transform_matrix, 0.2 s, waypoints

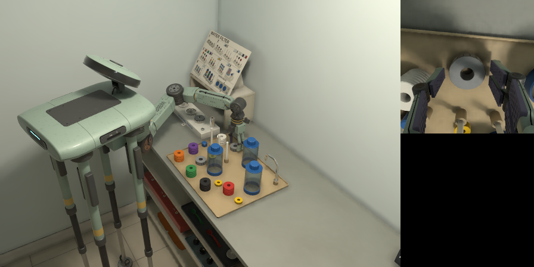R 691 -247 39, 0 0 -100, -18 -98 0, 71. Base. Camera -608 -1247 1243, 59 57 -57, 70 -71 0
matrix: 0.984 -0.180 0.000 0.691 -0.180 -0.984 0.001 -0.247 -0.001 0.000 -1.000 0.039; gripper: 0.071
base: 0.000 0.000 0.000

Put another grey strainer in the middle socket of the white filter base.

matrix: 0.985 -0.174 -0.001 0.691 -0.174 -0.985 -0.007 -0.247 0.000 0.007 -1.000 0.036; gripper: 0.050
